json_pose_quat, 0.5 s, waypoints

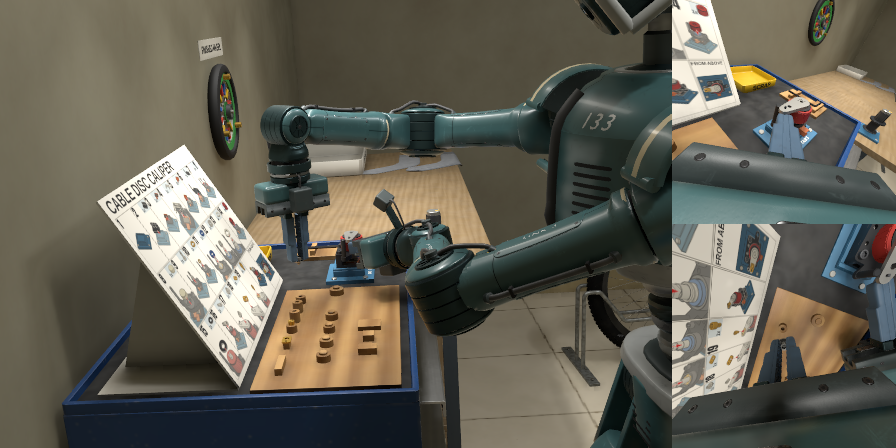R 502 -265 96, 0 0 -100, -88 -47 0, 8. L 404 -360 68, 55 -81 -20, -83 -56 1, 0. Base. Camera 419 953 466, 1 -97 -26, -100 1 -8
{"right": {"position": [0.502, -0.265, 0.096], "rotation": [0.000, 0.856, -0.517, 0.001], "gripper": 0.008}, "left": {"position": [0.404, -0.360, 0.068], "rotation": [0.297, 0.686, -0.361, 0.558], "gripper": 0.000}, "base": [0.000, 0.000, 0.000]}

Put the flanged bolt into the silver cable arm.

{"right": {"position": [0.439, -0.369, 0.120], "rotation": [0.001, 0.991, -0.134, 0.000], "gripper": 0.000}}
